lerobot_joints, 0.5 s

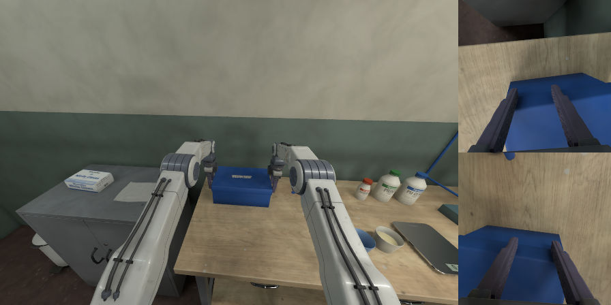R joints -2 63 47 -1 62 -88, 906 -168 994, 13 0 -99, -99 0 -13, 52. L joints -2 63 47 0 62 -88, 906 168 994, 13 0 -99, 99 0 13, 52. Torso joints 788. Camera 250 8 1556, 87 8 -49, 9 -100 0
{"right_j1.pos": -1.8, "right_j2.pos": 63.3, "right_j3.pos": 47.3, "right_j4.pos": -0.6, "right_j5.pos": 61.9, "right_j6.pos": -87.9, "right_grip.pos": 65, "left_j1.pos": -1.7, "left_j2.pos": 63.5, "left_j3.pos": 47.1, "left_j4.pos": -0.5, "left_j5.pos": 62.2, "left_j6.pos": -88.1, "left_grip.pos": 64, "t1.pos": 788.4}

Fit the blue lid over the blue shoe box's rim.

{"right_j1.pos": -2.0, "right_j2.pos": 63.8, "right_j3.pos": 48.3, "right_j4.pos": -0.3, "right_j5.pos": 60.2, "right_j6.pos": -87.8, "right_grip.pos": 65, "left_j1.pos": -1.9, "left_j2.pos": 63.8, "left_j3.pos": 48.2, "left_j4.pos": -0.2, "left_j5.pos": 60.3, "left_j6.pos": -88.0, "left_grip.pos": 65, "t1.pos": 788.4}
